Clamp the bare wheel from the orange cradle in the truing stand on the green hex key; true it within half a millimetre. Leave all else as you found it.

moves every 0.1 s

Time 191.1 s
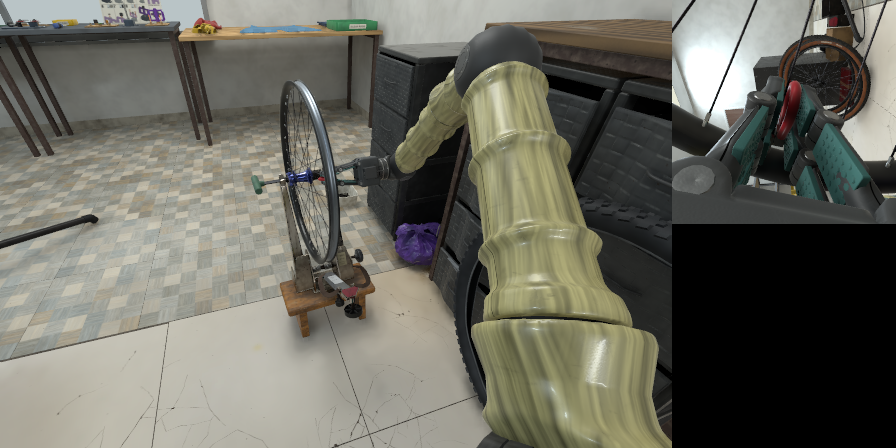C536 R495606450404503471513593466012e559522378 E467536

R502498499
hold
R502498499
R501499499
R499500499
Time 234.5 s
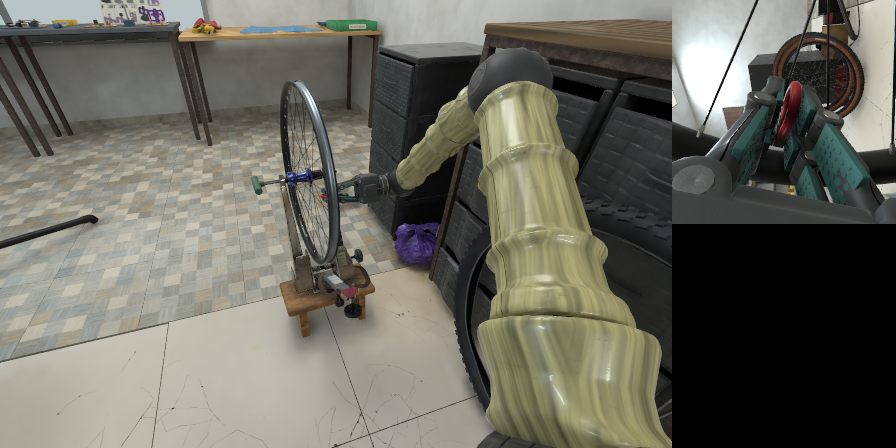C536 R495617446404502471513593466012e567530380 E467536

R498498499500500500500
hold
R499499499
R500499499
R501499499
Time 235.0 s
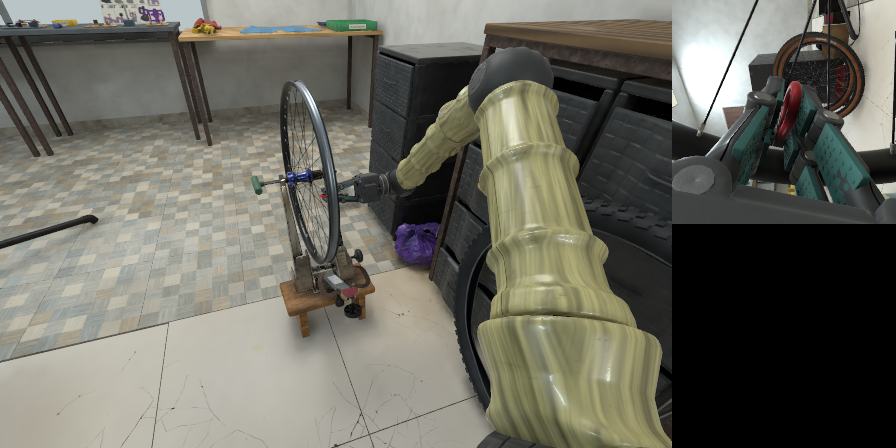C536 R495617446404502471512593466012e567529380 E467536

R501498499
R500498498
hold
R499499498
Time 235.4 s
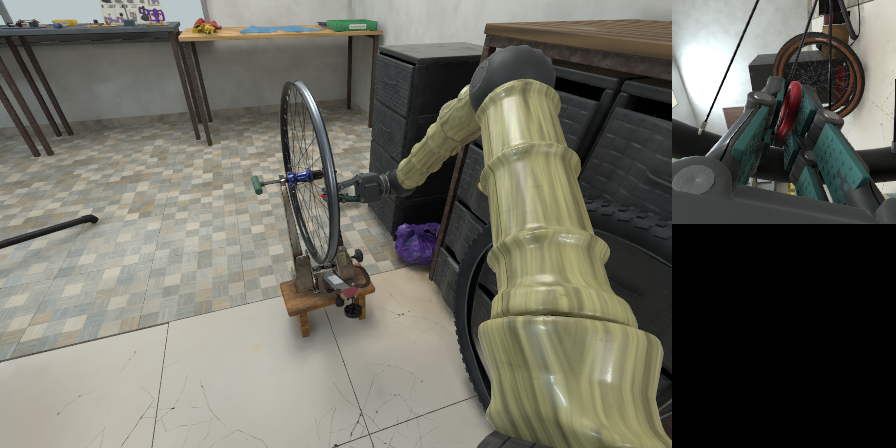C536 R496617445404502471512593466012e567529380 E467536

R498499498
R497499498
hold
R496499498
hold
R495499498
R496499498
R498499499
R499498499
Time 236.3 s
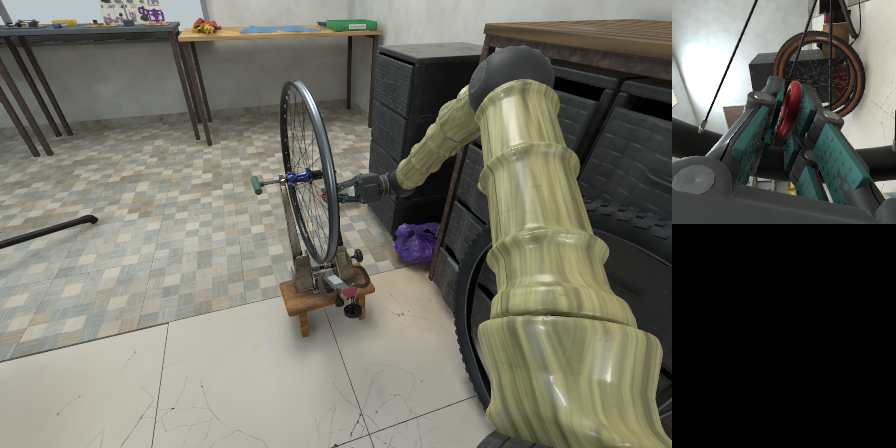C536 R496617445405502470512593466012e567529380 E467536

R499498499
hold
hold
hold
R498499498502497493500
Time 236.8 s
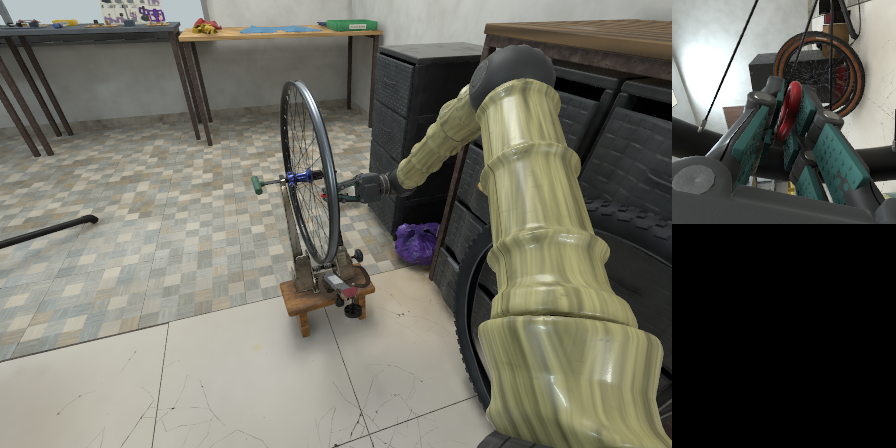C536 R496617445405503470514593466012e567528380 E467536

R498499498504495487500
R498497499505494484500e478480494
R498499499505494484500
R498498499505493483500
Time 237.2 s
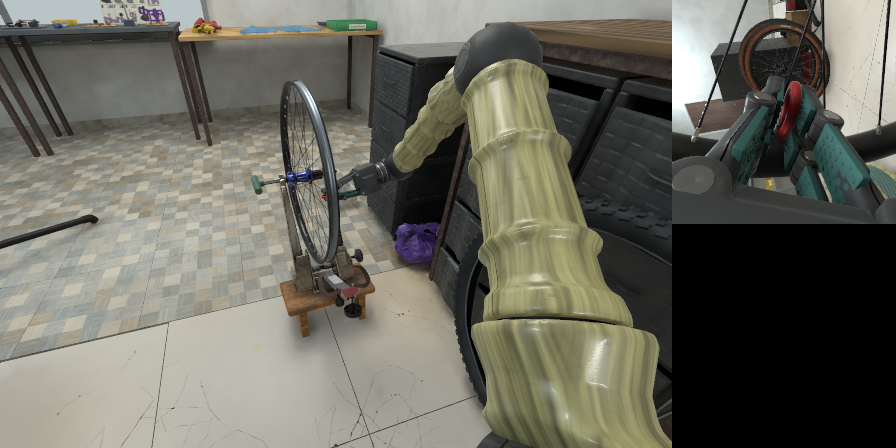C536 R496616445411525463536590474012e559521378 E467536

R498498499505493483500
R497498499506494483500
R497499499506494484500e470483492
R497499499505493484500
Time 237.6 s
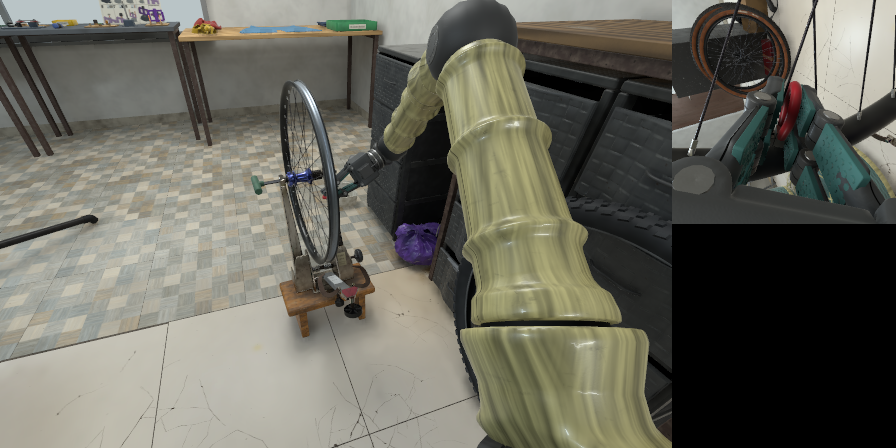C536 R496616445423547458557581485012e546515375 E467536

R497500499505493483500
R497499499505494483500e457487490
R497499499505494483500e448490489
R496500498505493483500e442494488
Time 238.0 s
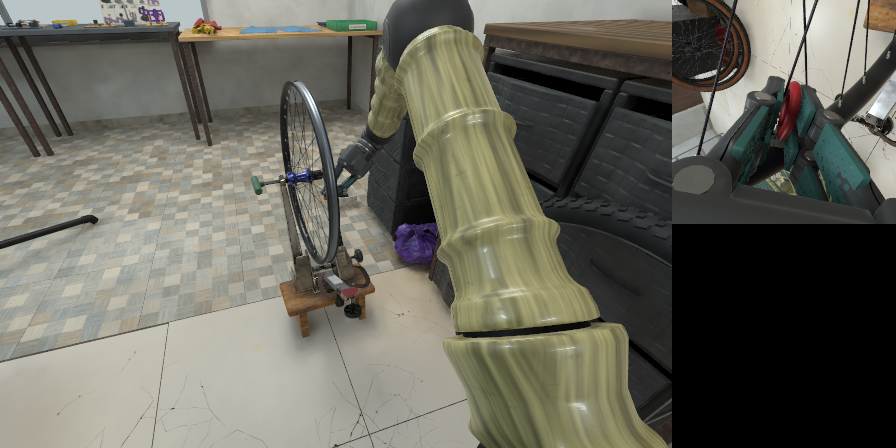C536 R496615446440567455576565497012e530510372 E467536

R496500498505494484500e445498488
R496500498503496490500e463500491
hold
hold
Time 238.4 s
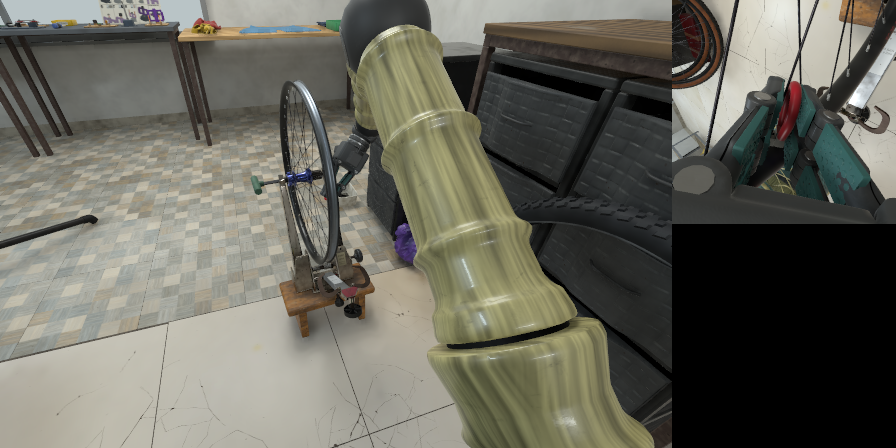C536 R496615446450574455582557503012e515510369 E467536

R497500498500500499500
hold
R496500498499501502500
R496501498499503505500
R496501499498503507500
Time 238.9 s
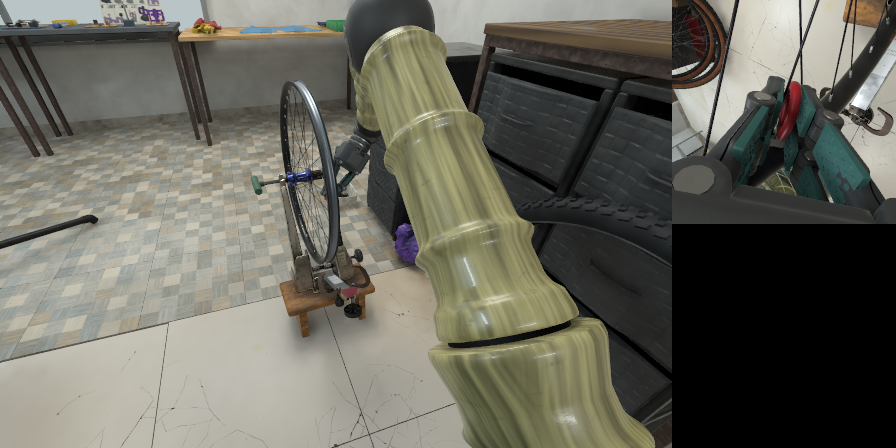C536 R496615446447572455580560501012e517510369 E467536

R496501500498503507500
R496501502
R496502503499502503500
R496501502498503507500
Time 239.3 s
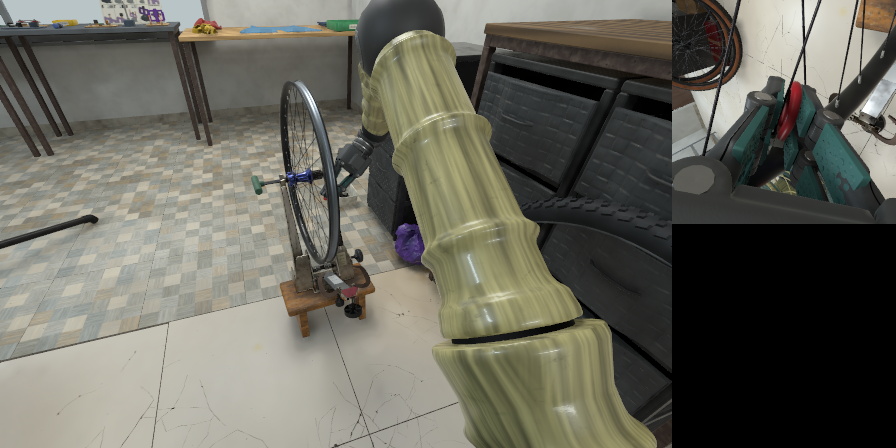C536 R496616446441567455576565497012e521512371 E467536

R497501501497505513500
R497501500496507515500e532507510
R498500499495507516500
R498500499495507516500
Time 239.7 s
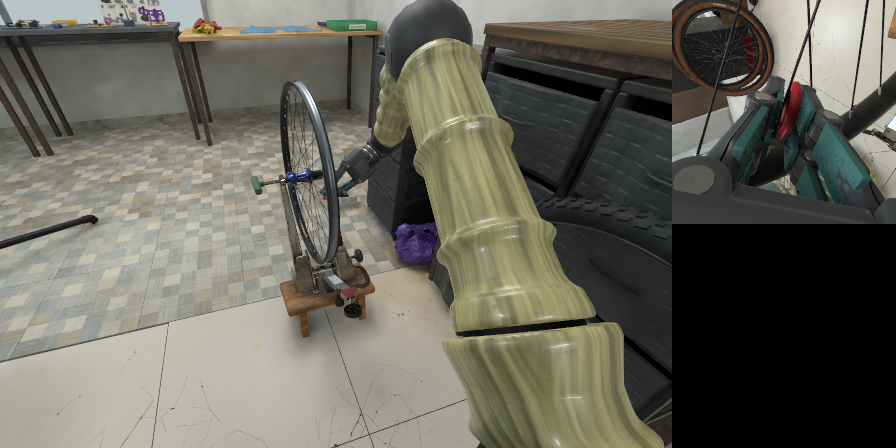C536 R495616447425551457561578487012e533515375 E467536

R498501499496506516500
R498500499496506516500
R498500499495507516500
R498500499495507516500
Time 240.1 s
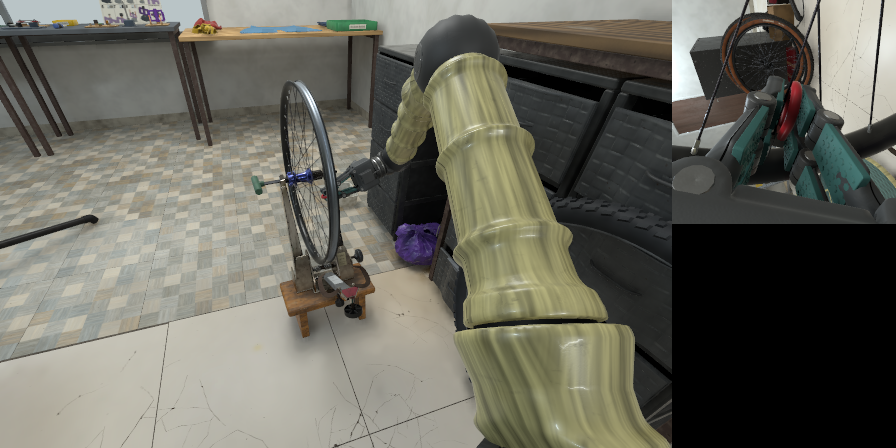C536 R495617447412529462539589476012e544520378 E467536

R498501499496507516500e528516507
R498500499496506516500
R498500499495506515500
R498500499497504509500
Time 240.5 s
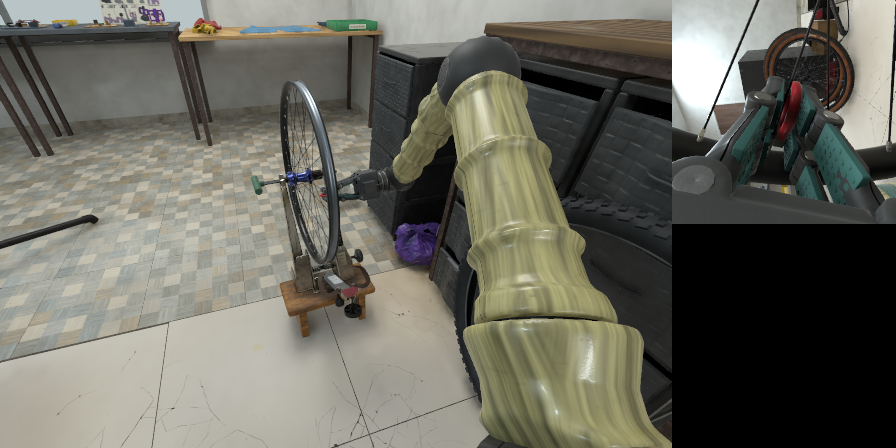C536 R495617446405505469516593467012e555527381 E467536

hold
hold
R499499499500500500500
hold
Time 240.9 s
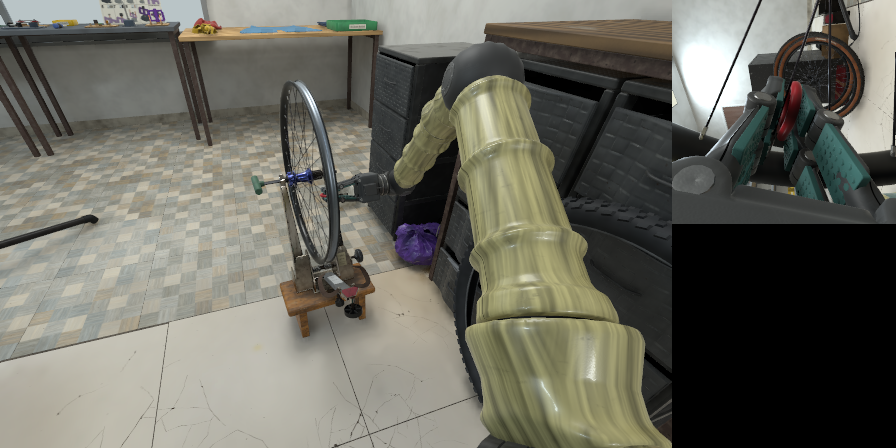C536 R495617446404502470513593466012e556528381 E467536

R499501499501500500500
R499508497504500501500
R500517496507500502500
R500524495510500504500e505516506
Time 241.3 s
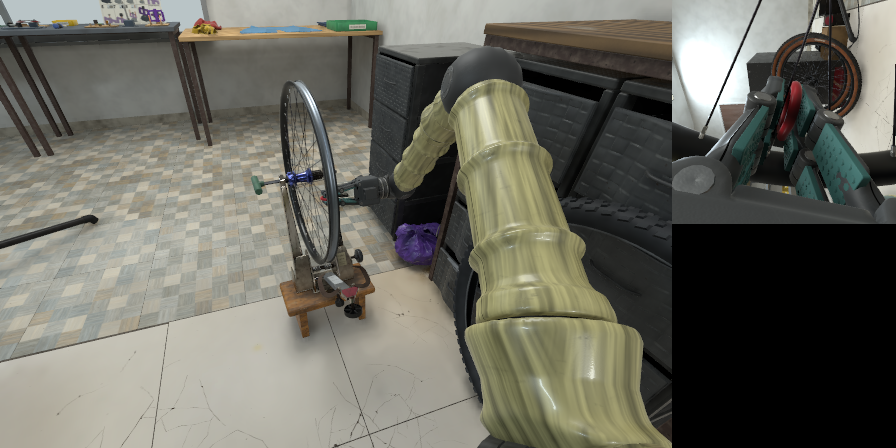C536 R495619446405502470511595470012e556530382 E467536

R500527496512501504500e506519507
R500529497513501504500e504520507
R500528497512500504500e502522507
R499525499511500504500
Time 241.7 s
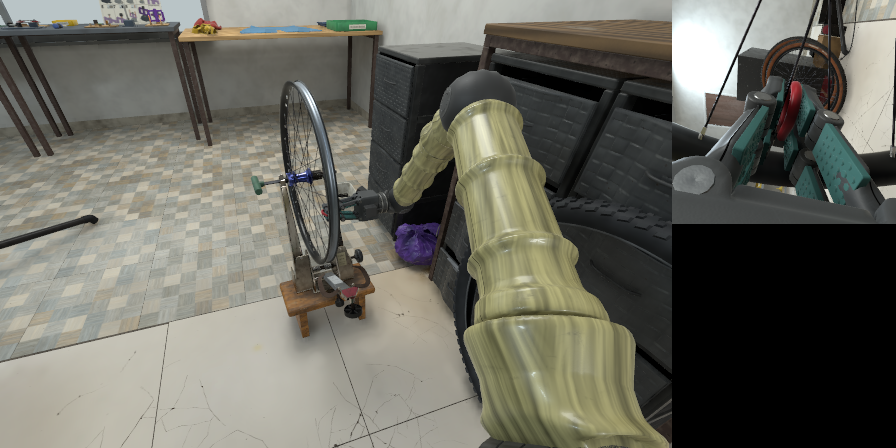C536 R496632444404501471504599488012e558539385 E467536

R499520500509501503500
R499510500
R499503499502500500500
hold
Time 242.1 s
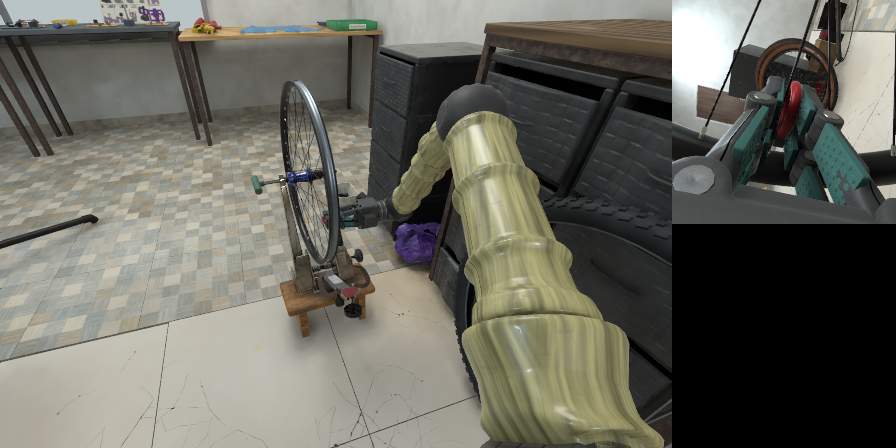C536 R496638445404500471501600497012e558543386 E467536

R499499499500500500500
R499499499500500500517
hold
hold
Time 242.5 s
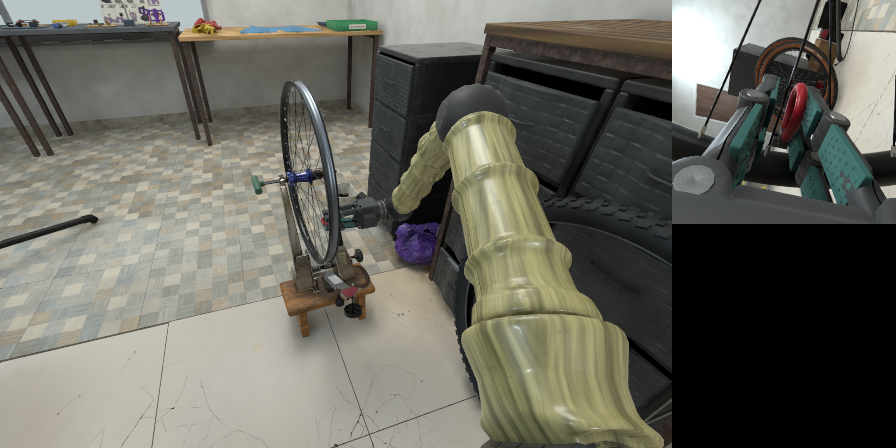C536 R496638444404500471501600497029e558543386 E467536

hold
hold
hold
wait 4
R507499502
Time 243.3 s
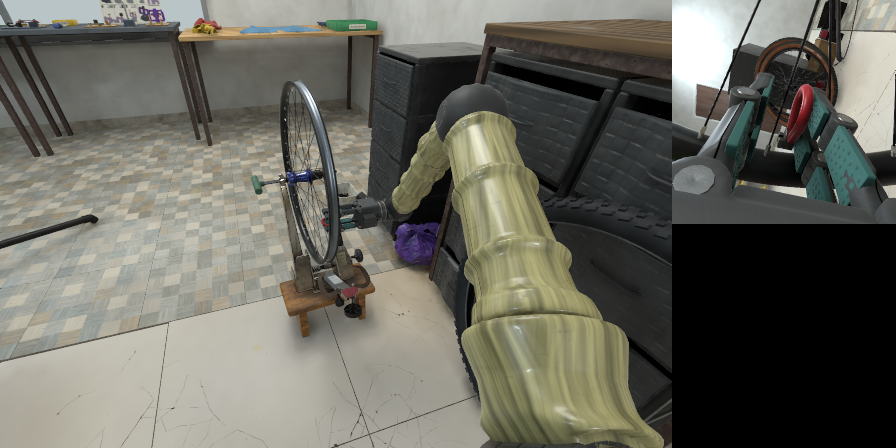C536 R496638444404500471501600497029e558543386 E467536

R514499504
R516500505
R514500504
R508499502
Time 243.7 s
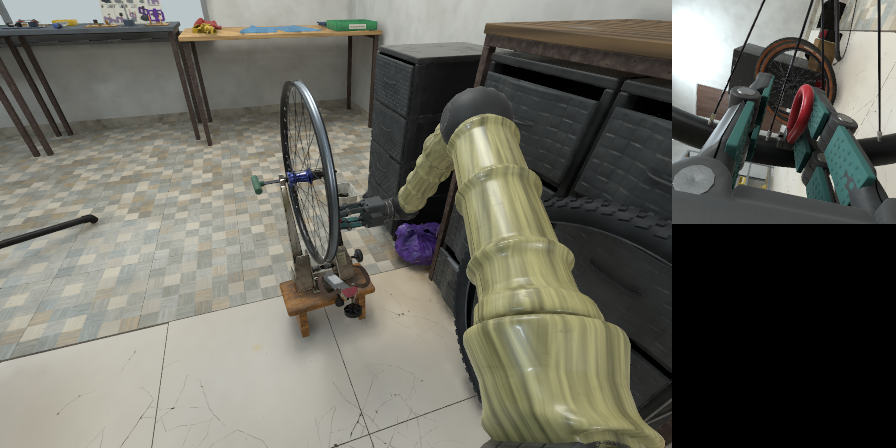C536 R502638446404500471501600497029e560545386 E467536

hold
hold
hold
R500499500500500500471
hold
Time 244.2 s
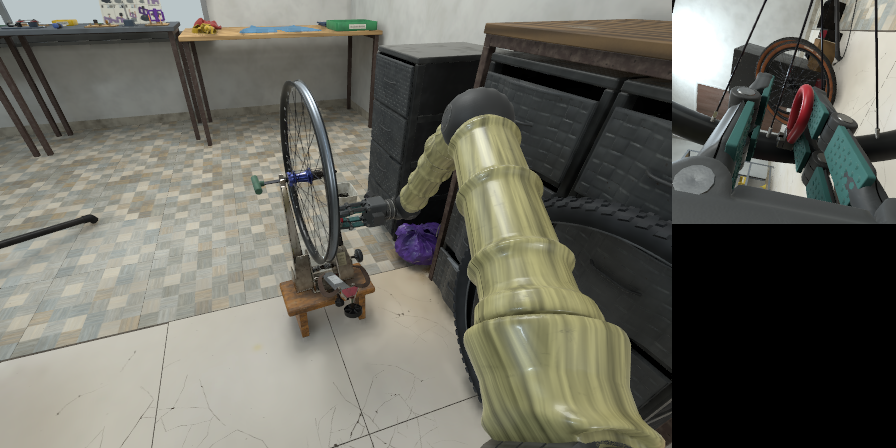C536 R503638446404500471501600497027e561545386 E467536

hold
hold
hold
hold
R511497490500501499500e513491496
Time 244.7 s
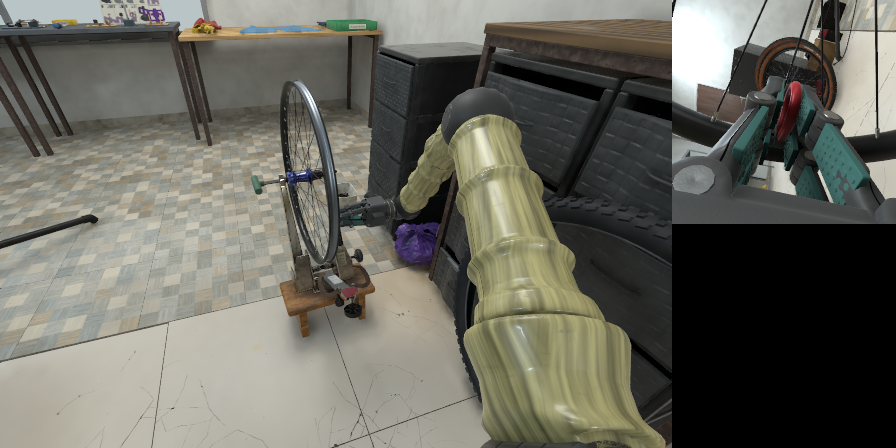C536 R503638447404500471501600497012e561545386 E467536

R523496480501503498500
R534500474502506496500
R537508473504509492500
R540513472505512490500
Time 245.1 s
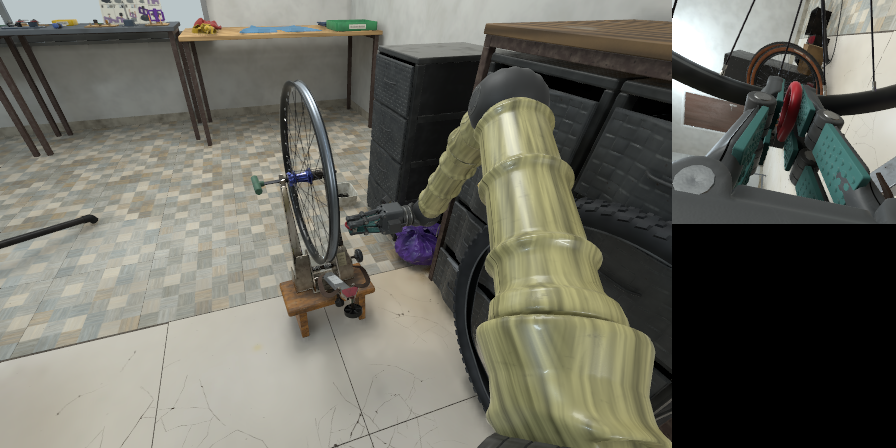C536 R515639437402507480507600499012e571534381 E467536

R535515473505512488500e519471483
R521515476505512487500
R504514479505511486500
R485511482505509484500
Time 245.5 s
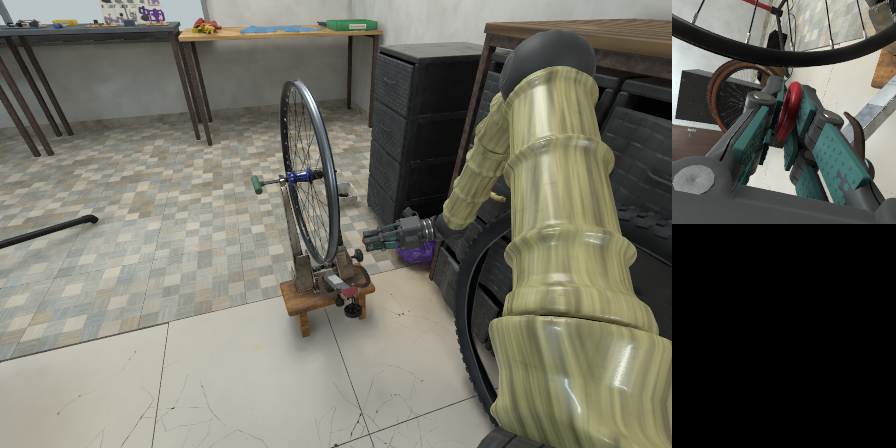C536 R525645426403525499525597504012e575522375 E467536

R472509483505508483500
R466508484504509482500
R465508485504509483500e463469488
R465508484504508483500e463472488
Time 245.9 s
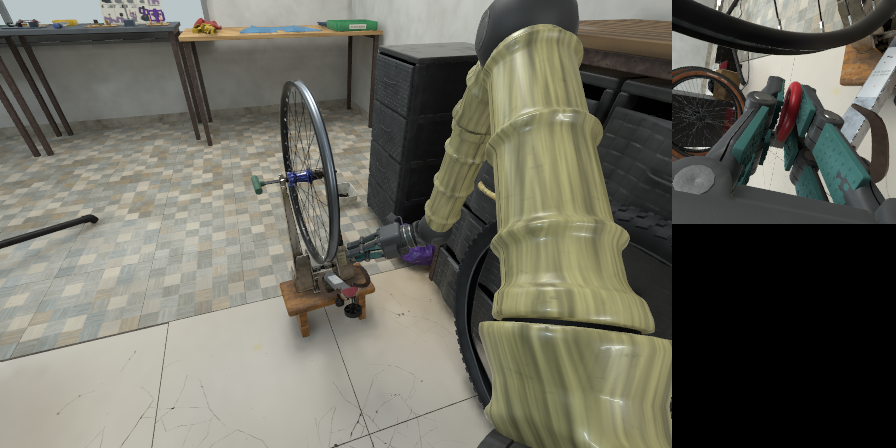C536 R512649420413548514549587506012e560509370 E467536

R465508484504508483500
R464508484504508483500
R465508484504508483500
R465508484504508483500
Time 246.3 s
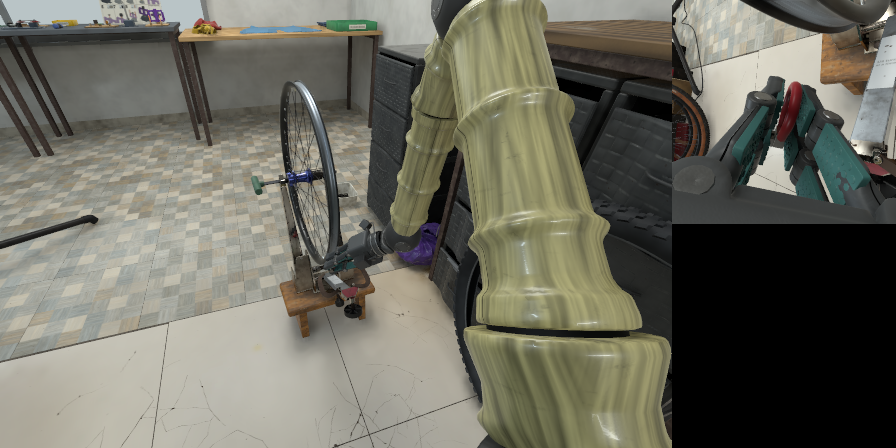C536 R497654413430566527569572503012e540499365 E467536

R465508484504508483500e431486480
R465509484504509483500e432489477
R466510484504509483500e429494474
R464515488500508484500e425502474
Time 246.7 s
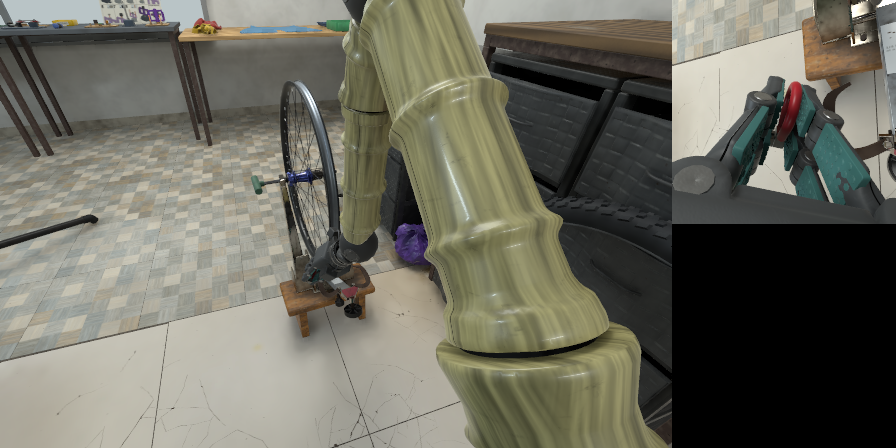C536 R482657406453579538585552498012e511494356 E467536

R462522495495506485500
R466528505490504489500
R473530511486503493500
R478529515484502496500
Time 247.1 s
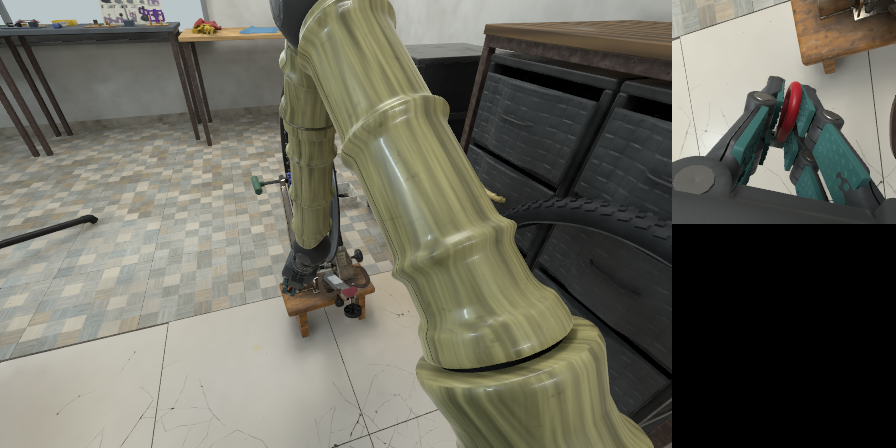C536 R468669407470591530593535486012e499501357 E467536

R480527516485502497500
R482528518486503498500
R486532523488508498500e531549536
R492535528493512498500e501543523
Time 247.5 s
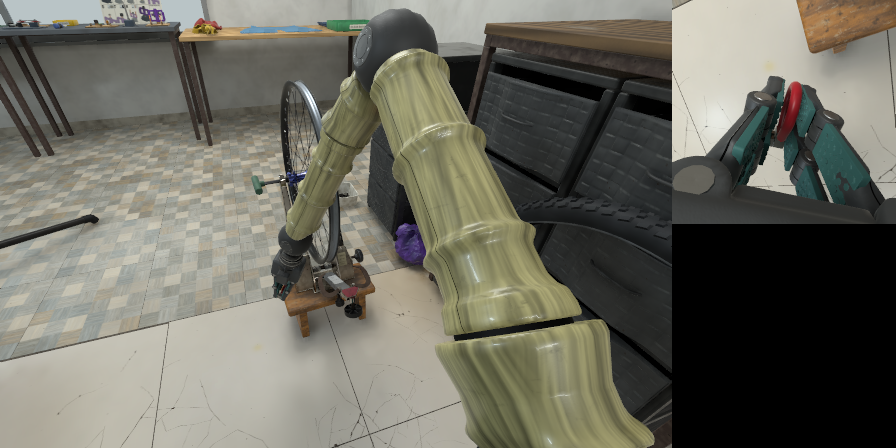C536 R460682415476596511593526473012e520520376 E467536

R498531528499515498500e474529508
R505527528504518498500e458519498
R507525528506519498500e451516493
R507526528506518498500e449519491
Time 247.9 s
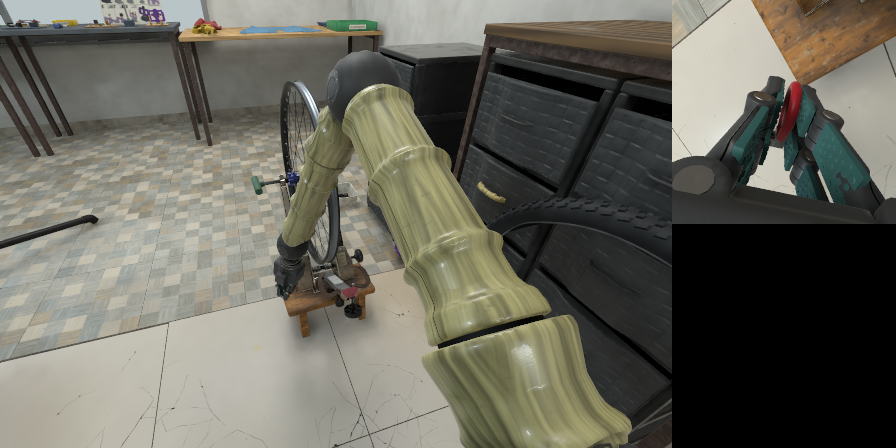C536 R461695427482597518584524451012e508531378 E467536

R507530527506517498500e452525492
R508531524505515498500e460530495
R507529517504510499500
R506524511
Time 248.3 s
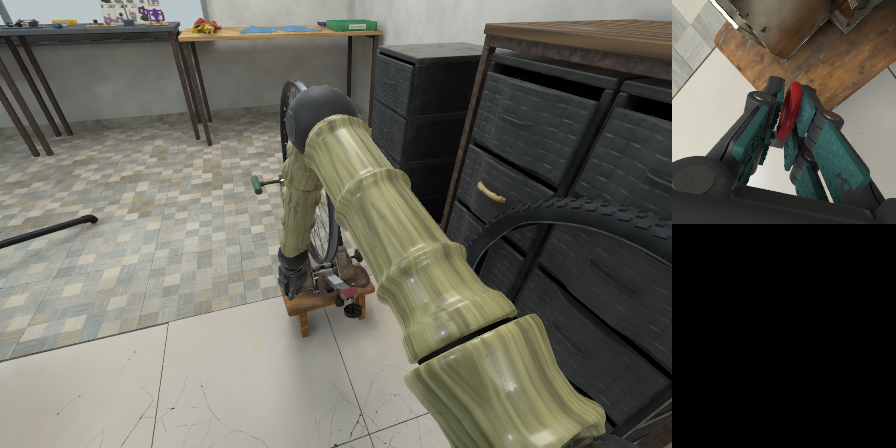C536 R464708437489596526573525436012e493543377 E467536

R504518506502501500500
R504514503
R502511502
R502508502
